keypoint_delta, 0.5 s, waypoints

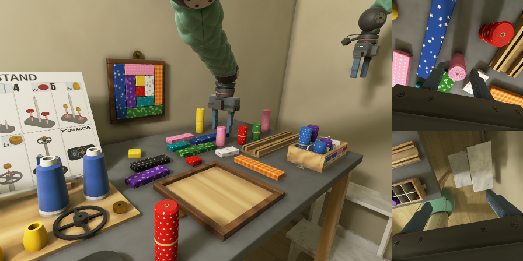R 671 29 983, 0 100 0, 76 0 65, 110. L 110 245 851, 0 100 0, 78 0 -63, 53. Base. Camera 317, 1 29 96, 100 -5 0

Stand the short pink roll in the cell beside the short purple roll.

R500500500500500500500500500 L500500499478499518520499484 B500500500
